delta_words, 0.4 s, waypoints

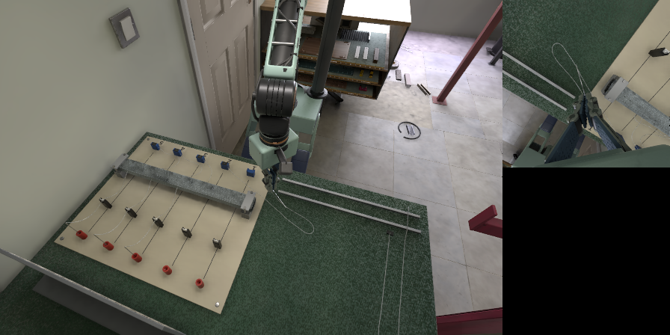R 41 556 383, 0 100 0, -87 0 -50, 0. Base. Camera 644, -2 78 62, 100 2 0

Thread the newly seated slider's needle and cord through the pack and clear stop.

R left 90 down 2 away 47 cw 36 open 1 B500500500
